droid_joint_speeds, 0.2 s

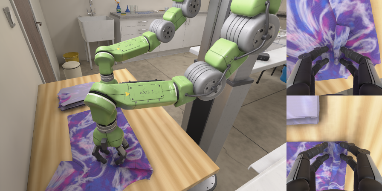R joints -13 -37 79 40 150 98 -24, 410 -122 23, 1 0 -100, -99 -11 -1, 30, tips 19 -23 147, 18 23 147, -18 23 147, -18 -23 147. L joints -3 -13 38 70 38 -116 17, 455 181 22, 0 0 -100, -91 41 0, 30, tips 19 23 147, 18 -23 147, -18 -23 147, -18 23 147. Torso joints 800. Base. Camera 465 533 518, -28 -78 -57, -94 33 1

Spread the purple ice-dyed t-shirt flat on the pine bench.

[0.01, 0.16, -0.06, -0.09, 0.00, 0.01, -0.02, 0.76, 0.000, 0.000, 0.000, 0.000, 0.000, 0.000, 0.000, 0.000, 0.000, 0.000, 0.000, 0.000, -0.04, 0.12, -0.03, -0.11, -0.02, 0.03, 0.02, 0.76, 0.000, 0.000, 0.000, 0.000, 0.000, 0.000, 0.000, 0.000, 0.000, 0.000, 0.000, 0.000, 0.000, 0.000, 0.000, 0.00]
